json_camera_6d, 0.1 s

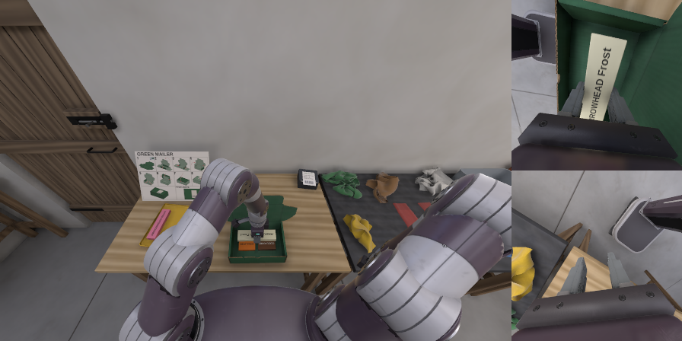R 378 388 607, -1 73 68, -69 49 -53, 40. L 5 288 763, -1 73 69, -2 -69 73, 44. Base. Camera 848, 0 -73 -69
{"right": {"position": [0.378, 0.388, 0.607], "rotation": [0.720, 0.478, -0.504, -0.694, 0.489, -0.528], "gripper": 0.040}, "left": {"position": [0.005, 0.288, 0.763], "rotation": [-1.000, 0.005, -0.016, -0.015, -0.687, 0.726], "gripper": 0.044}, "base": [0.000, 0.000, 0.000]}

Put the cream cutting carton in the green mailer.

{"right": {"position": [0.378, 0.388, 0.607], "rotation": [0.720, 0.477, -0.505, -0.694, 0.489, -0.528], "gripper": 0.040}, "left": {"position": [0.006, 0.289, 0.764], "rotation": [-1.000, 0.011, -0.012, -0.016, -0.687, 0.726], "gripper": 0.042}, "base": [0.000, 0.000, 0.000]}
